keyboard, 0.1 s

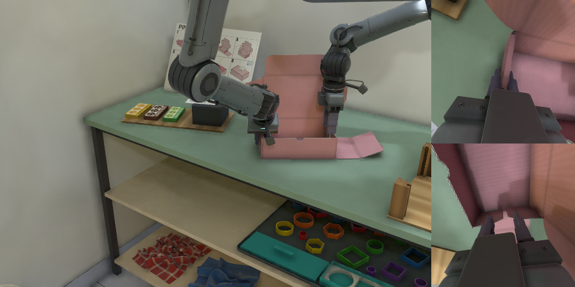R 357 605 1347, 0 100 0, 1 0 100, 43. L 138 655 1363, 1 84 55, 100 0 -2, 14. Base. Camera 686, -1 44 90, 100 2 0

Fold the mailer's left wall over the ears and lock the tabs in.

L> f2 x4
